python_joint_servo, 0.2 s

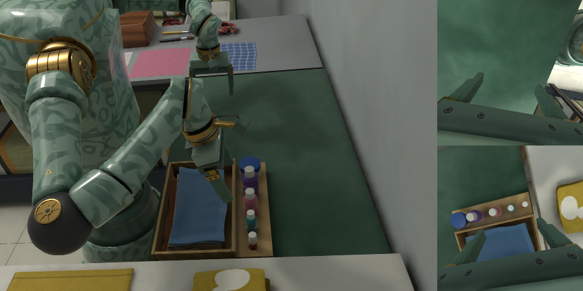R joints 10 73 0 140 107 -117 95, 366 -355 965, 27 -4 -96, -16 -99 -1, 98. L joints 79 31 -84 121 114 -117 28, 375 91 909, 0 0 -100, -99 17 1, 98. Torso joints 309. Base. Camera 343 -954 1537, 2 78 -63, 99 -11 -10
right.servo_j([0.180, 1.282, 0.002, 2.443, 1.860, -2.035, 1.657])
right.gripper.move(0.098)
left.servo_j([1.385, 0.538, -1.462, 2.110, 1.986, -2.046, 0.493])
left.gripper.move(0.098)
torso.move(0.309)
base.move(0.000, 0.000, 0.000)

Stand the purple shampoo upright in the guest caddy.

right.servo_j([-0.156, 1.210, 0.414, 2.426, 1.916, -2.104, 1.531])
right.gripper.move(0.102)
left.servo_j([1.385, 0.537, -1.463, 2.109, 1.985, -2.046, 0.493])
left.gripper.move(0.102)
